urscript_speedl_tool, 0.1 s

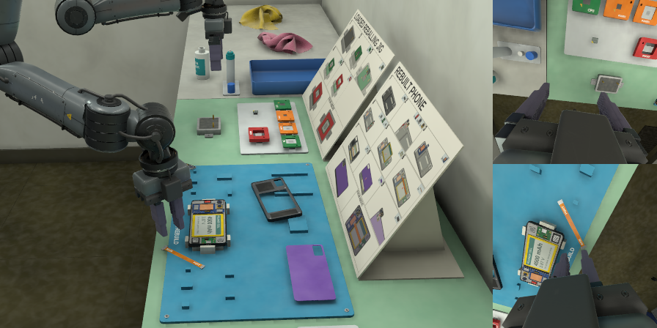R -152 660 1008, 7 100 3, -83 7 -56, 25. L -87 560 1683, 2 100 -2, -1 -2 -100, 94. Base. Camera 706, 0 47 88, 100 1 0

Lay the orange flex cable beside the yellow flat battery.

speedl(in_tool([-0.006, 0.063, 0.036, 0.13, -0.05, -0.83]), a=5) # right
rq_move(200) # right
speedl(in_tool([0.000, 0.000, 0.000, 0.00, 0.00, 0.00]), a=5) # left
rq_move(0) # left
set_base([0.000, 0.000, 0.00])
